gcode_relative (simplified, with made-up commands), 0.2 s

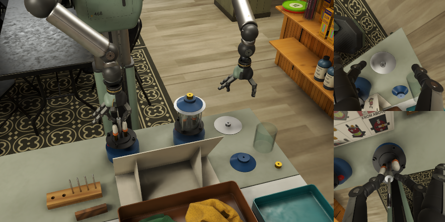R 472 -55 213, 0 0 -100, -19 -98 0, 22, tips 0 -21 145, 23 101 131, 0 19 146, -23 103 129. L 377 560 159, 1 0 -100, 62 78 1, 106, tips 0 63 145, 23 -102 129, 0 -61 147, -23 -101 131. Base. Camera 1596 -135 1146, -75 20 -63, 27 96 -2

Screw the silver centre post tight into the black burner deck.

T1 G91 G1 X0.1 Y0.3 Z0.0 A-0.1 B0.1 C24.0 S22.4
T2 G91 G1 X0.0 Y0.0 Z0.0 A0.0 B0.0 C0.0 S105.9
